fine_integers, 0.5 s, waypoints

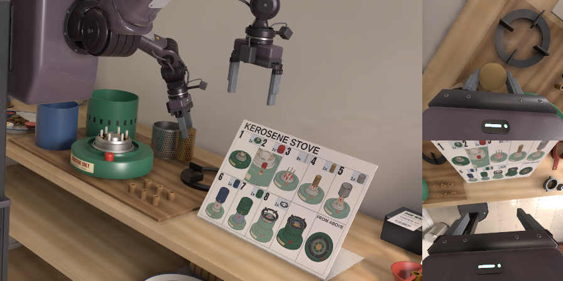R 391 -365 399, 0 0 -100, 0 -100 0, 110. L 692 113 124, 17 -30 -94, -86 -50 0, 55. Base. Camera -718 -1236 703, 72 63 -29, 68 -72 12
39109,-36509,39855,-31389,-10,52,11000,69210,11264,12365,25440,-14633,4493,5549,0,0,0

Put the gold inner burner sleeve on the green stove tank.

39077,-36505,39861,-31402,-9,23,11000,61591,14786,20745,25412,-14599,4506,4551,15,-22,-2
